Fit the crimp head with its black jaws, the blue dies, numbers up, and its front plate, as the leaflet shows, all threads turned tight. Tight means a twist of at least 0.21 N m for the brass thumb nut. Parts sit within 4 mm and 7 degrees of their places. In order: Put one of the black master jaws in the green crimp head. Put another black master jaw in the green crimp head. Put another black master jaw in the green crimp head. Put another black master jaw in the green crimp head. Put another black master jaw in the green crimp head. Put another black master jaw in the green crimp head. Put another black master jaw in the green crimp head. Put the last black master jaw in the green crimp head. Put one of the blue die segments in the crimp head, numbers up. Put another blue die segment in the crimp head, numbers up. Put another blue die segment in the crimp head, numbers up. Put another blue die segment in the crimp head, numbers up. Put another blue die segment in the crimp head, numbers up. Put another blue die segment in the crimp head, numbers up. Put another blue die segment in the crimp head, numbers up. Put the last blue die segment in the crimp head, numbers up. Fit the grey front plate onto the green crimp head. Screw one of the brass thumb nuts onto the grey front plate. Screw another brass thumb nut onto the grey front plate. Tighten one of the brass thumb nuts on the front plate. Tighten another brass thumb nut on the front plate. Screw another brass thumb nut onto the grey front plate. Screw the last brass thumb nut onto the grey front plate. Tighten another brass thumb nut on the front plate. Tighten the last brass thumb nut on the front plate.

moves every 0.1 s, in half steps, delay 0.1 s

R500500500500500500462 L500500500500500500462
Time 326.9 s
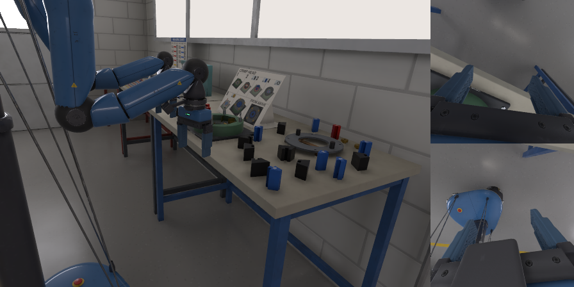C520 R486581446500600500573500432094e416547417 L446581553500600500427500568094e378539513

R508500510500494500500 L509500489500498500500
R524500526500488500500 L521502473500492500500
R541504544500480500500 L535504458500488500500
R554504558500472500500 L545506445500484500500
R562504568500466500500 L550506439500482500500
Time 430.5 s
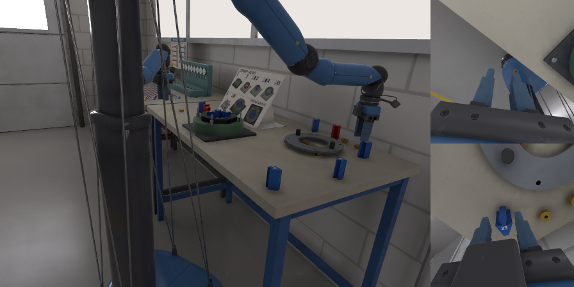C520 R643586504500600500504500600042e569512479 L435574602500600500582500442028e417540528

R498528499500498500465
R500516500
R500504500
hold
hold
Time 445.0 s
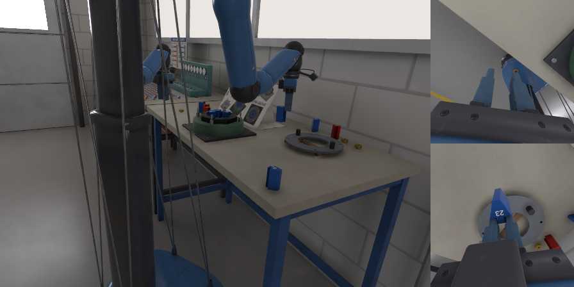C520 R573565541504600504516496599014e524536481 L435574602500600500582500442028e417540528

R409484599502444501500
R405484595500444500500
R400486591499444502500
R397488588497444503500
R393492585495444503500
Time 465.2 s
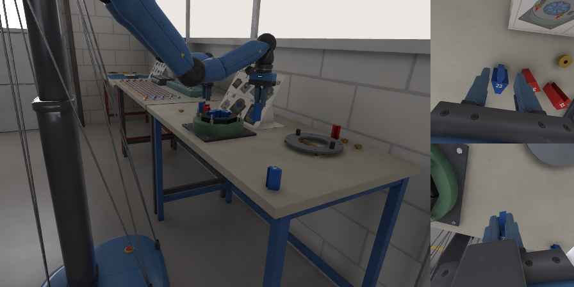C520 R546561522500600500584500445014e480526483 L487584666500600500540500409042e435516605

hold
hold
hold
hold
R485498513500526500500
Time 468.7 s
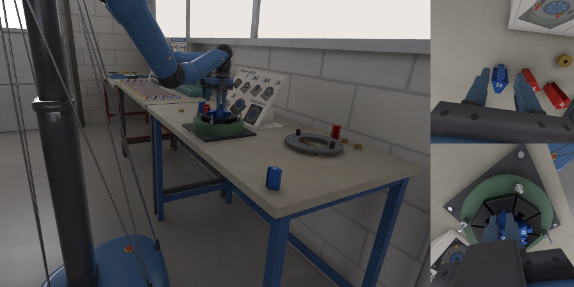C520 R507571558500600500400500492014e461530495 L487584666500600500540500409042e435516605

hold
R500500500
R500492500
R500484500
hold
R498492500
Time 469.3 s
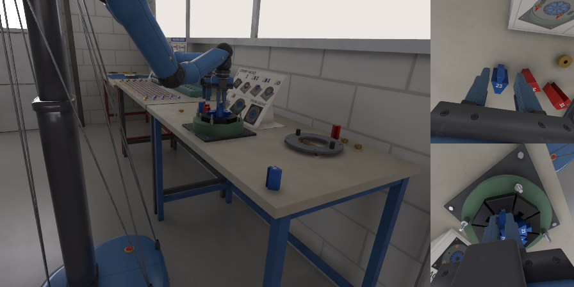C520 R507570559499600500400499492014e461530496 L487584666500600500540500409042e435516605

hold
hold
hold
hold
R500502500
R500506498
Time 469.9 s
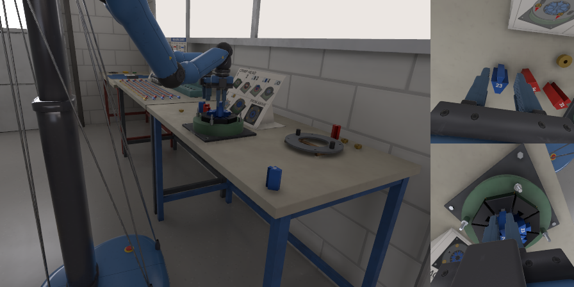C520 R507570558499600500400499492014e461530496 L487584666500600500540500409042e435516605

R500508498
R500506500
R498502500
hold
hold
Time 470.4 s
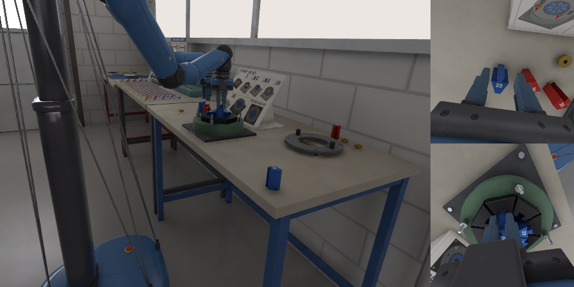C520 R507572558500600500400500492014e461530495 L487584666500600500540500409042e435516605

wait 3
R498494500
hold
R498496500
hold
hold
R498514500
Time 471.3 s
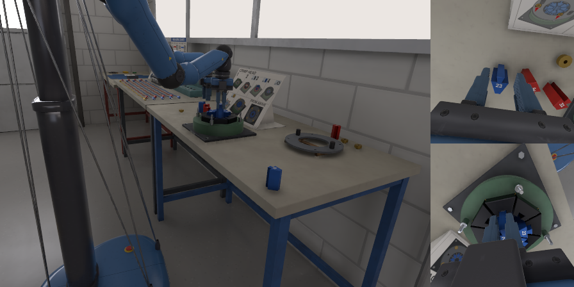C520 R507572558500600500400500492014e461530495 L487584666500600500540500409042e435516605

R498532498 L498502500
R498540498 L498514500
R498536500 L498524500
R498528500 L498528500
R498518500500500500514 L496524500500500500465
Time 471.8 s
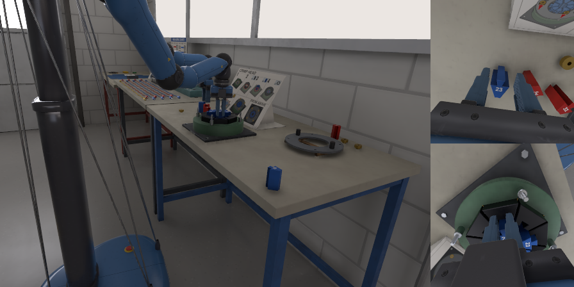C520 R507582558500600500400500492014e460531494 L487588666500600500540500409042e436515606

R498508500 L496514500
hold
hold
hold
hold
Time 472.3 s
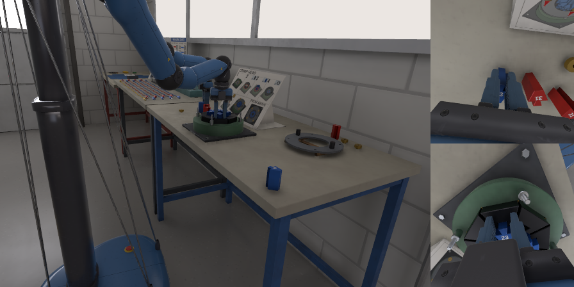C520 R507583558500600500400500492028e460531494 L487590666500600500540500409014e436515606

R500498498 L500496500
R500486498 L500480500
R500472496 L500460500
R506464478500496500500 L500444500
R512464453500490500514 L500434494
R518470425500486500500 L506432476500506500500
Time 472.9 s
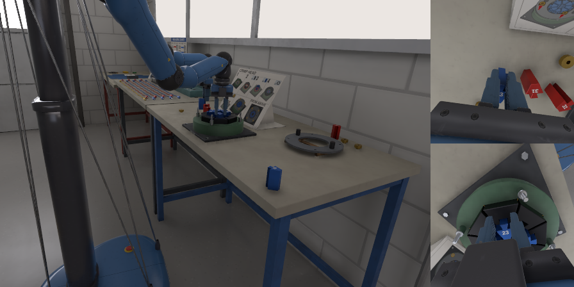C520 R508577555500600500401500490028e460533492 L487582666500600500541500409014e435517605

R526476402500482500500 L514436453500514500500
R532484384500478500500 L520446427500522500500
R534492374500474500500 L528454406500530502500
R536500373500474496500 L533464388500534502500
R537504371500474494500 L536472379500538500500
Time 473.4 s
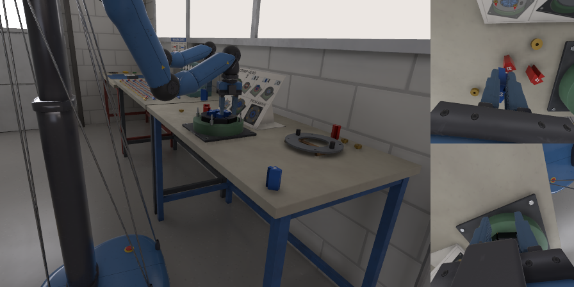C520 R517572526500600501405501470042e457540475 L492567648500600501522501402014e435525593

R535508370500474496500 L536480373500540500500
R534512372498474500500 L536486373500538500500
R534516372496474502500 L534492374502538496500
R537518371496474504500 L534496374502540494500
R537518371496474502500 L535500372502540494500
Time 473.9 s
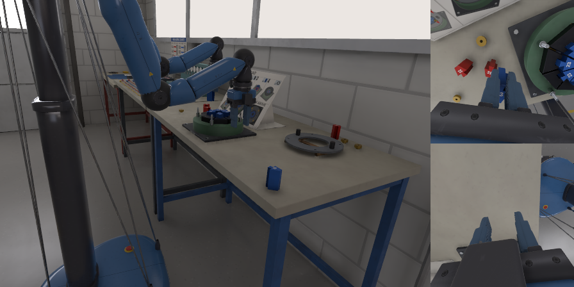C520 R526575490501600501415501447042e456543462 L502563614503600502485503401014e435533575

R537520371498474500500 L534500374500540498500
R537520371498474500500 L536500375500538500500
R536518373498476500500 L538500377500538502500
R534518380498478500500 L535502387500536504500
R531518394498478500500 L530500400498532506500
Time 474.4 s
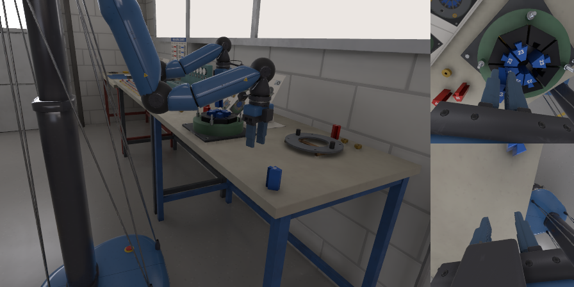C520 R536580455500600501430500429042e460542452 L513564579504600502450504413014e438534562

R525512418498482500500 L524500424498524506500
R517508443498488498500 L518498447500518504500
R508504471 L508498473
hold
hold
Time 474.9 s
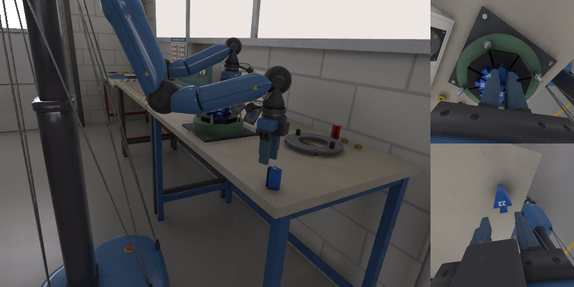C520 R542584439500600500439500421042e463540449 L518565564501600500436501423014e442532558

R498498502500500500500 L498496502
hold
L498500500500500502500
L496504500
L496508502502500502500
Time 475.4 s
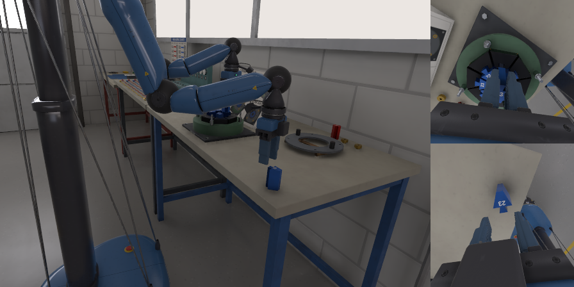C520 R541583439500600500439500421042e463540449 L518565564500600500436500423014e441532558

L498514502
L498516500
L498516500
L498516500
L498514500
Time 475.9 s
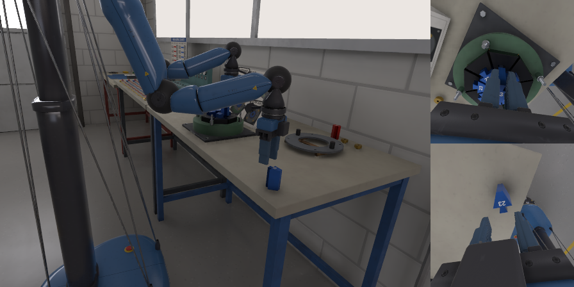C520 R541583439500600500439500421042e463540449 L517570564500600501436500423014e440532557

L500508500
hold
L498496500
hold
L498500500
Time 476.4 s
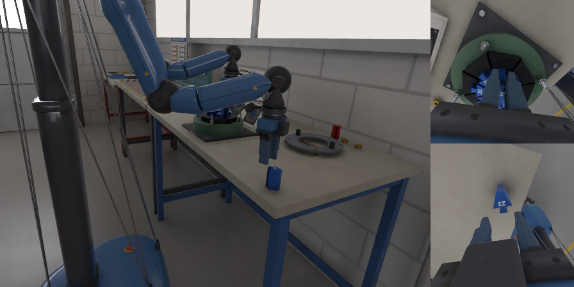C520 R541583439500600500439500421042e463540449 L517572564500600501436500423014e440533557

L498514500
R500502498 L498530500
R498514498 L500536500
R496526498 L500536498
R496532498 L498526498
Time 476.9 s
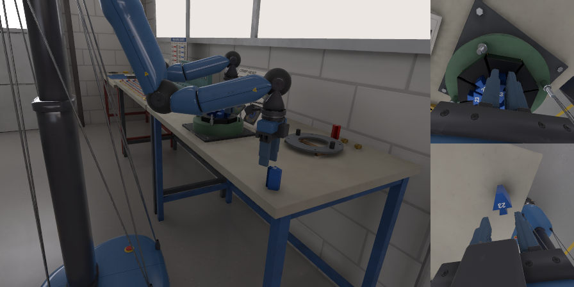C520 R541587439500600500439500421042e463541449 L517580564500600501436500423014e439534557

R498528496500500500465 L498516500500500500514
R498516496 L498508500
R498504498
hold
hold
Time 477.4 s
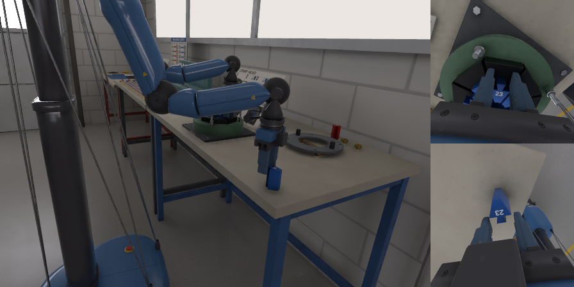C520 R541591438500600500439500421025e462541448 L517583564500600501436500423028e438534557

hold
hold
hold
R500494500 L500496500
R500470500 L500484500
R502442504 L498470504
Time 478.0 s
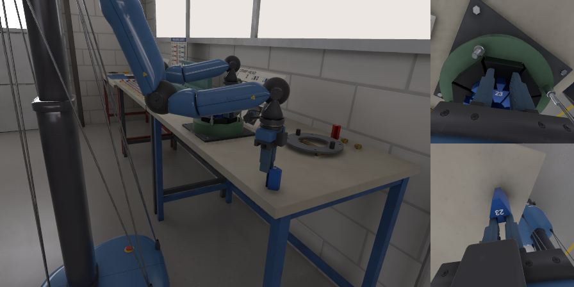C520 R541590438499600500439500421014e463541448 L517582564500600501436500423028e438534557

R502426522500494498500 L485466517500494500500
R500420546500484498500 L469468534500488500500
R496432576498476494500 L453476554500484500500
R494450598499468490500 L440482569500478500500
R491472616499462492500 L429486582500474498500
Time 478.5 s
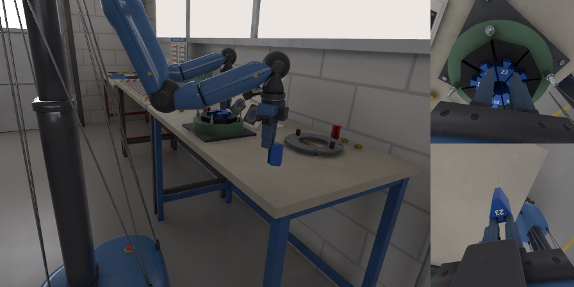C520 R541571454504600500454502411014e464540453 L508574575500600501447501415028e432537561

R490490626500460496500 L422490592500472498500
R486498627500458498500 L418496596500470496500
R480496627500458500500 L414498597502468494500
R474494626500458500500 L416500597502468496500
R470492624500458500500 L420502594502470498500
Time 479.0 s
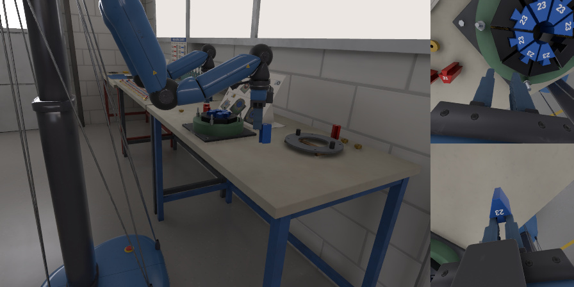C520 R537570485505600501488502401014e462540464 L487572599504600502471503404028e416543566

R464490623500458498500 L427504584502474500500
R458490623502458498500 L438506573502478502500
R452490619502458500500 L451506558500482502500
R446488616500458500500 L465504541500486502500
R440484616500456498500 L480500522
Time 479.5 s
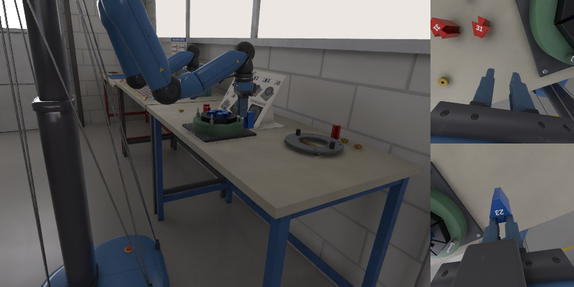C520 R525568519504600503528501404014e461538476 L470574619504600502492503400028e410544570

R437484611502456498500
R433484609502458500500
R427486604500460500500
R430488595498462502500
R435492583496466504500
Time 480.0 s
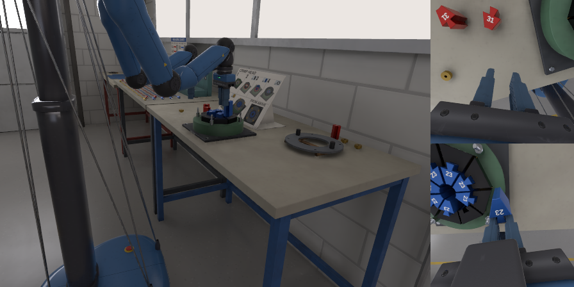C520 R506565549503600503564501423014e458534490 L469574620503600503494503400028e410544570

R449496564496472504500
R464498545498480502500
R482496523
hold
hold
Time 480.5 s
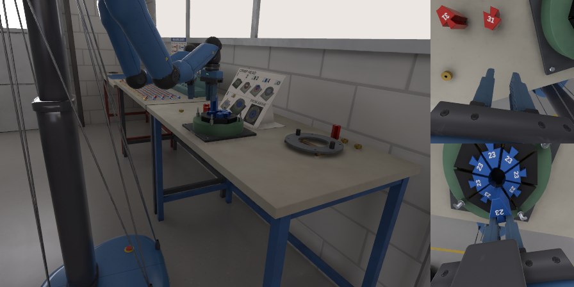C520 R496564562500600500577500436014e456531497 L468574621503600503494503400028e410543570

R500498498
L498500500
hold
hold
R500498500
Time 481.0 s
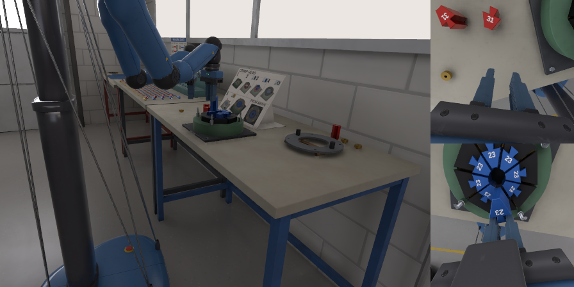C520 R496565562500600500577500436014e456531497 L468574621503600503494503400028e410544570

hold
hold
R500502498
R500508498500502500500
R498512498
R498514500
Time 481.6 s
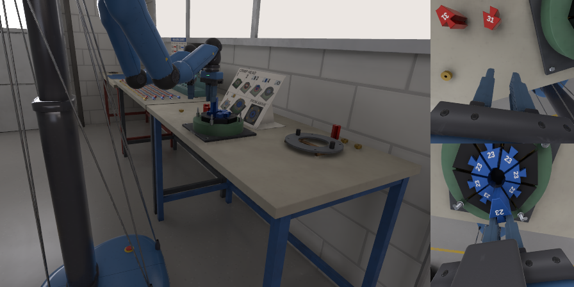C520 R496566562500600500576500435014e456531497 L468574621503600503494503400028e410544570

R500514500
R500514500
R500516500
R500514500
R498506500
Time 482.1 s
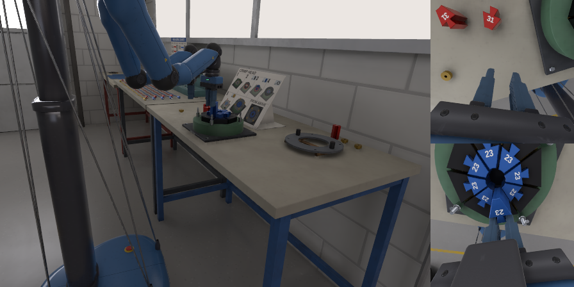C520 R496572562500600500576500435014e456532496 L468574621503600503494503400028e410544570

hold
hold
R500496500
hold
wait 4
R500512500
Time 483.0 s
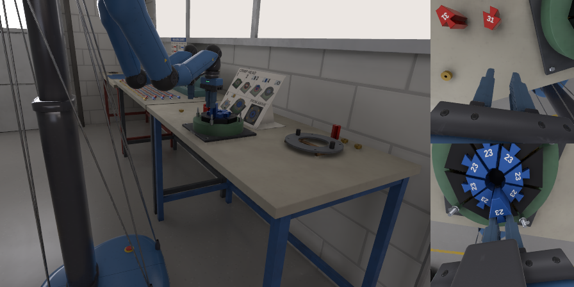C520 R496572562500600500576500435014e455532495 L468574621503600503494503400028e410544570

R500530500
R498540500
R500536500
R500526500
R500518500500500500514
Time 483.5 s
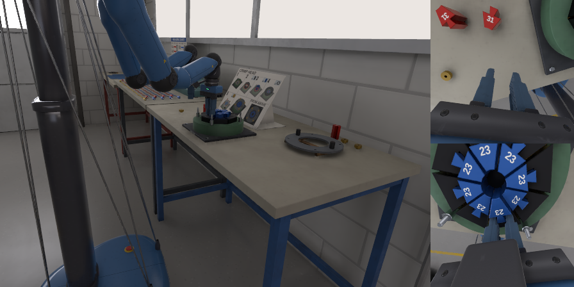C520 R496582562499600500576500435014e455533494 L468574620503600503494503400028e410544570

R500508500
hold
hold
hold
hold
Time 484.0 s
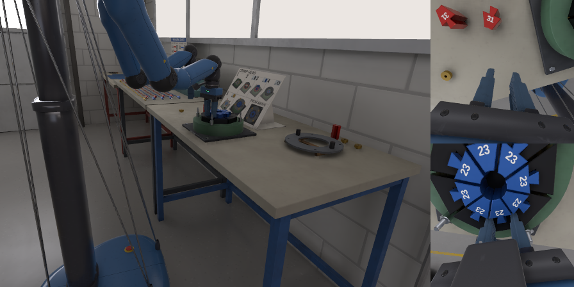C520 R496583562500600500576500435028e455533494 L468574621503600503494503400028e410544570

R498498498 L502498498502504498517
R498484498 L515498485502526500500
R502468496 L530500472500554502500
R517464487500492500500 L545500460500580504500
R534472473500480500517 L554500450502598504500
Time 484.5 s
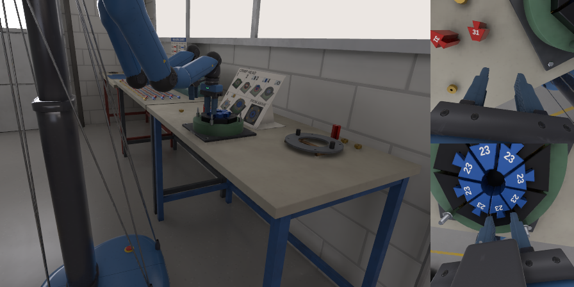C520 R497577561500600500578500437028e455533494 L475574615503600502456503410045e413543569

R556482458500470500500 L559500447502606504500
R570490448500462500500 L561500445500608504500
R583498437500456500500 L559500445498608504500
R592506429500450500500 L559498447498608504500
R598510426500446498500 L559500447498608502500
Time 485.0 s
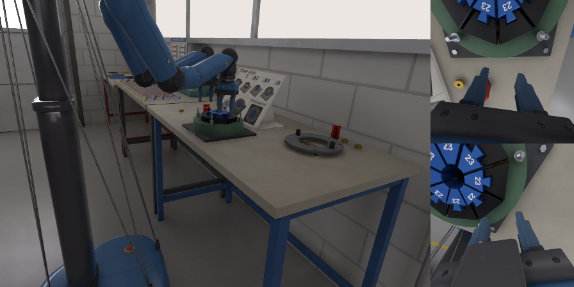C520 R518576545499600500596501471045e464532489 L491574600500600501400500492045e422540568

R601514424500444498500 L559500447498608500500
R599518424500444498500 L559500447500608500500
R594518427500446498500 L559500447500606500500
R586518435498452498500 L559500447498606500500
R575518442498460498500 L559498447498608500500
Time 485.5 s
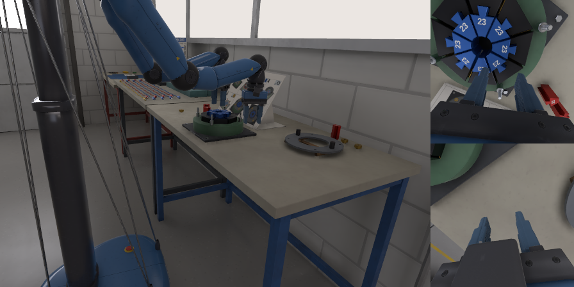C520 R544580525500600500598500522045e477528483 L508574585499600500443499582045e434536565

R560514457500468498500 L559498447500608498500
R543510469500476500500 L557500446500608498500
R521506484500486500500 L557500446500608500500
R506500495500496498500 L557498446500608500500
L558498449498608500500
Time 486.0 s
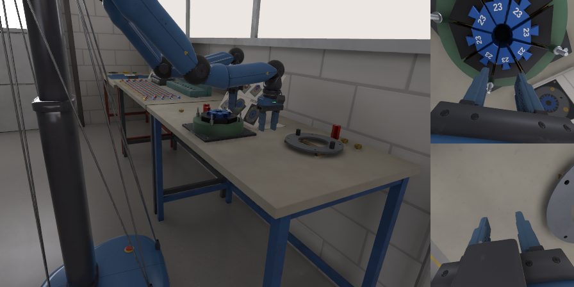C520 R555583518500600500592500540045e484524481 L525574570499600501542500591045e446528560

L556498448498604500500
L548498456500588498500
L537500467500568498500
R498500500 L519500484500536500500
L504498494500510500500
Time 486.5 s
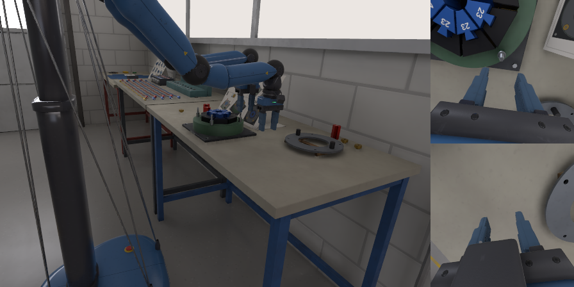C520 R555583518500600500592500540045e483524481 L536575560499600501592500540045e457519556

hold
L498498502498500498500
hold
hold
hold
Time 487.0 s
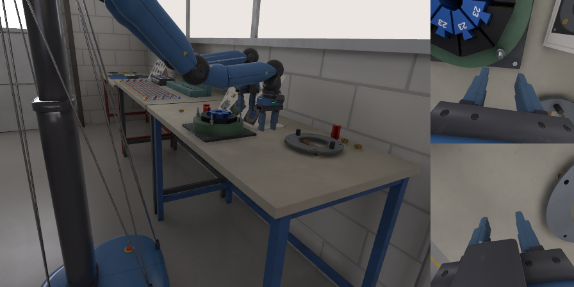C520 R554583518500600500592500540045e483524481 L536574560500600500592500540045e456520556

hold
B501499500
B504497501
B507493503
B511489504
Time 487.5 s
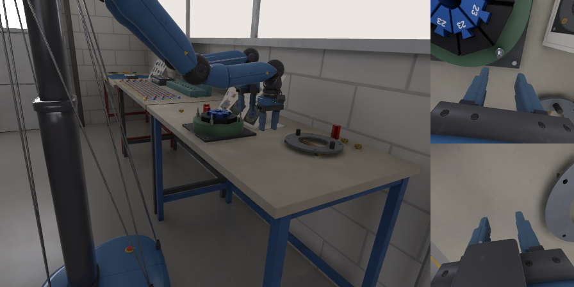C520 R556583518500600500592500540045e485524480 L538574560500600500592500540045e458520556

B515485505
B518482506
B521480507
B524477507
L500500500 B526475508
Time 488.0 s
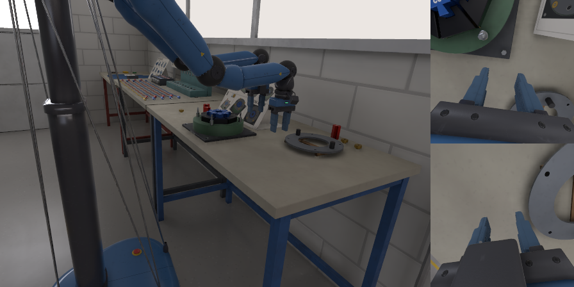C520 R569583516500600500591500542045e499524477 L550574558500600500591500542045e470520552

B528474509
B529472510
B530471510
B531471510
B531471510
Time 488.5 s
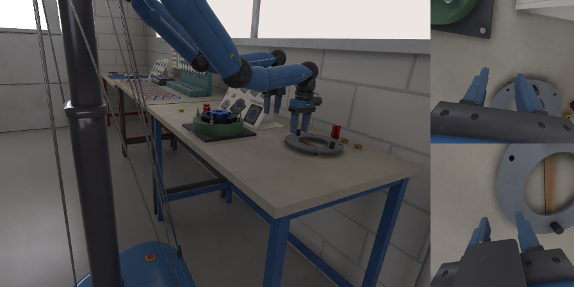C520 R592583514500600500589500546045e521524472 L570574555500600500589500546045e489520546

B529471510
B528473510
B527474509
B525476508
B523478507
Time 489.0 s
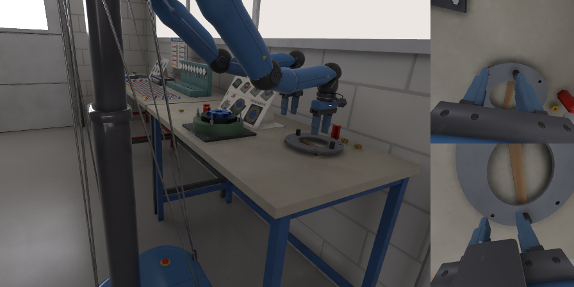C520 R609583513500600500587500549045e542524469 L586575553500600500587500549045e507520541

B520481506
B516484506
B513488505
B510491503
B506494502
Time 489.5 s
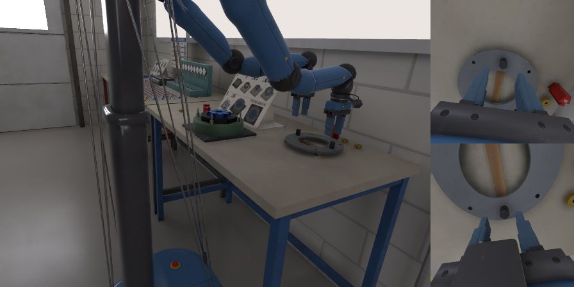C520 R620583512500600500586500550045e553524467 L596575552500600500586500551045e517520539

hold
hold
L496502499
L498524500
R500504500 L500550498
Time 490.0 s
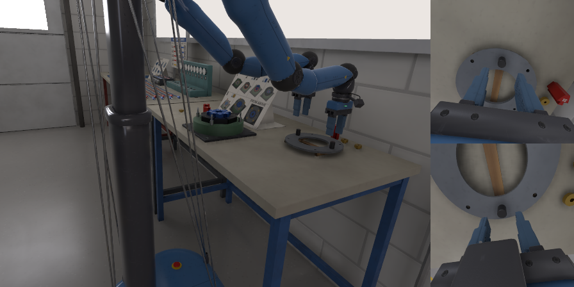C520 R620583512500600500586500551045e554524467 L596577552500600500586500551045e518520539

R502528498 L503568496
R503552496 L503576496
R501560496 L503570496
R500554498 L500556498
R498532498 L498532500
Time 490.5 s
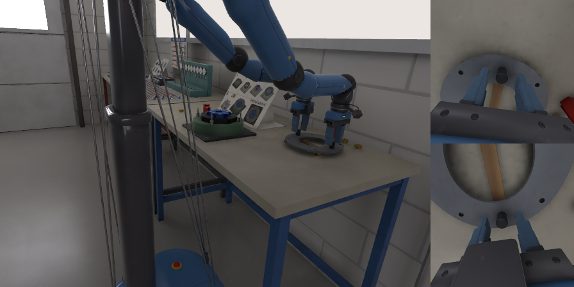C520 R620597512500600500586500551045e555523468 L597597551500600500586501551045e521516539

L500508500
R498500500
R500500500500500500464 L498498500500500500464
L498500500
hold
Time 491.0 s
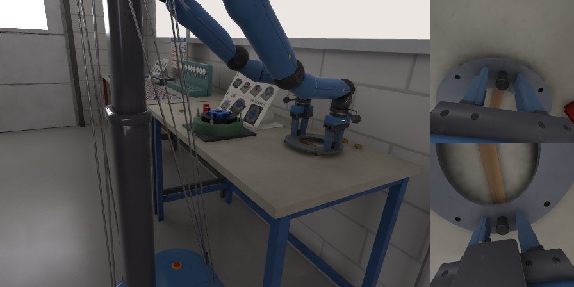C520 R620597512500600500586500551040e555522468 L597597551500600500586500551040e521516539

hold
hold
hold
R498496500 L500496500
R498486500 L500486500
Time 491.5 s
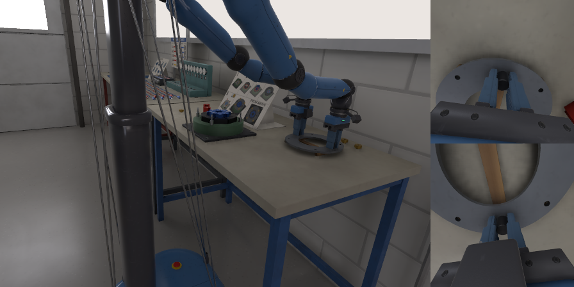C520 R620597512500600500586500551019e555523468 L597597551500600500586500551019e521516539

R500470500 L500470500
R500450500 L500452500
R498438500 L498438498
R496426499 L498428500
R498420500 L498424500
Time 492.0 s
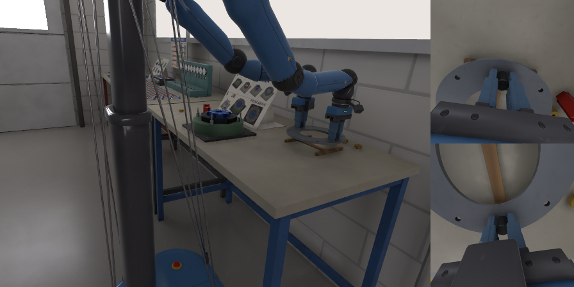C520 R620584512500600500586500550019e554524467 L597584551500600500586500550019e518519538

R498426500 L498428500
R498436500 L498436500
R500448500 L500450500
R500462500 L500464500
R498478500 L498480500
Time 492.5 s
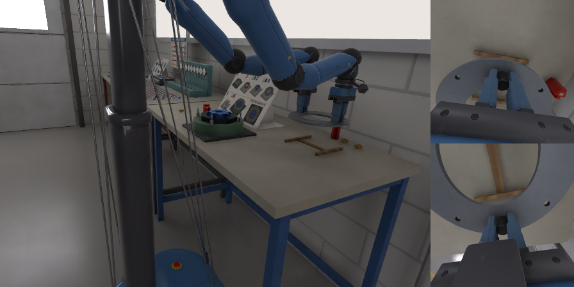C520 R620569512500600500586500550019e555523467 L597569551500600499586500551019e518519539

R498490500
L498496500
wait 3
B499501500
B497504500
B493509500
